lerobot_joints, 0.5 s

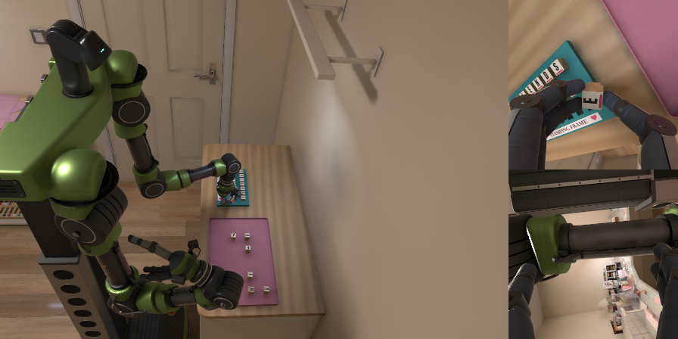R joints 17 0 129 0 108 0, 176 -250 582, -95 29 -11, 10 -4 -99, 126, tips 0 -75 146, 12 74 147, -12 74 147. L joints 24 0 92 10 -108 26, 446 380 92, 26 25 -93, -61 -71 -36, 17, tips 0 17 145, 12 -17 146, -12 -17 146. Torso joints 785. Base. Camera 348 -781 1410, 12 71 -69, 99 -7 10
{"right_j1.pos": 17.3, "right_j2.pos": -0.1, "right_j3.pos": 128.7, "right_j4.pos": 0.0, "right_j5.pos": 107.6, "right_j6.pos": 0.2, "right_grip.pos": 100, "right_thumb_x.pos": 0.0, "right_thumb_y.pos": -74.8, "right_thumb_z.pos": 145.6, "right_index_x.pos": 11.5, "right_index_y.pos": 73.6, "right_index_z.pos": 146.7, "right_middle_x.pos": -11.5, "right_middle_y.pos": 73.6, "right_middle_z.pos": 146.7, "left_j1.pos": 23.9, "left_j2.pos": 0.0, "left_j3.pos": 92.1, "left_j4.pos": 10.0, "left_j5.pos": -108.4, "left_j6.pos": 26.0, "left_grip.pos": 13, "left_thumb_x.pos": 0.0, "left_thumb_y.pos": 16.8, "left_thumb_z.pos": 144.6, "left_index_x.pos": 11.5, "left_index_y.pos": -17.5, "left_index_z.pos": 146.1, "left_middle_x.pos": -11.5, "left_middle_y.pos": -16.8, "left_middle_z.pos": 146.4, "t1.pos": 784.7, "forward.pos": 0.0, "left.pos": 0.0, "turn_left.pos": 0.0}

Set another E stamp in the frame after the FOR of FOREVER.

{"right_j1.pos": 17.3, "right_j2.pos": -0.1, "right_j3.pos": 128.7, "right_j4.pos": 0.0, "right_j5.pos": 107.6, "right_j6.pos": 0.2, "right_grip.pos": 100, "right_thumb_x.pos": 0.0, "right_thumb_y.pos": -74.8, "right_thumb_z.pos": 145.6, "right_index_x.pos": 11.5, "right_index_y.pos": 73.6, "right_index_z.pos": 146.8, "right_middle_x.pos": -11.5, "right_middle_y.pos": 73.6, "right_middle_z.pos": 146.8, "left_j1.pos": 31.0, "left_j2.pos": 8.1, "left_j3.pos": 82.6, "left_j4.pos": -6.0, "left_j5.pos": -112.9, "left_j6.pos": -6.9, "left_grip.pos": 2, "left_thumb_x.pos": 0.0, "left_thumb_y.pos": 5.9, "left_thumb_z.pos": 141.0, "left_index_x.pos": 11.5, "left_index_y.pos": -7.8, "left_index_z.pos": 143.1, "left_middle_x.pos": -11.5, "left_middle_y.pos": -7.0, "left_middle_z.pos": 143.3, "t1.pos": 784.7, "forward.pos": 0.0, "left.pos": 0.0, "turn_left.pos": 0.0}
